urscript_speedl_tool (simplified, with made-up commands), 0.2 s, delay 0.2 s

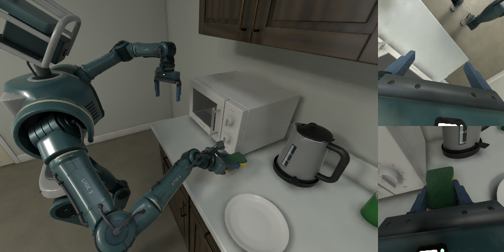R 181 512 507, 83 42 37, 41 -1 -91, 52. L -104 333 765, -5 99 -10, -88 0 48, 110. Camera 1494, 0 55 83, 100 0 0

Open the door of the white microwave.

right: speedl(in_tool([-0.011, -0.015, -0.032, 0.02, 0.00, -0.01]), a=5)
right: rq_move(139)
left: speedl(in_tool([0.005, -0.032, 0.017, 0.11, 0.14, -0.70]), a=5)
left: rq_move(0)
